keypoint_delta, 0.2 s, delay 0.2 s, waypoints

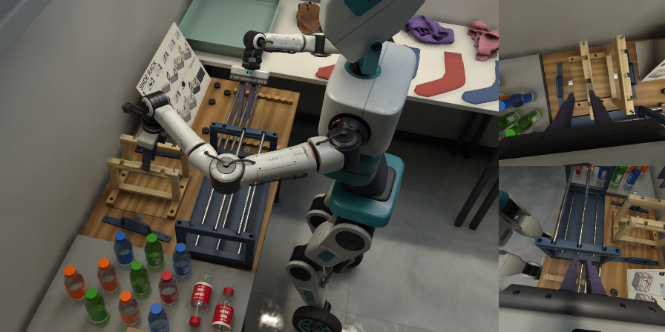R 35 1260 1355, -11 85 -52, -98 0 20, 18. L -262 1230 1095, -18 98 4, 22 0 98, 37. Base. Camera 2174, 3 75 66, 100 -4 0

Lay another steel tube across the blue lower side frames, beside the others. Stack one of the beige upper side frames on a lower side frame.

R506526543502502502502502501 L478509527496500500496500501 B500500500
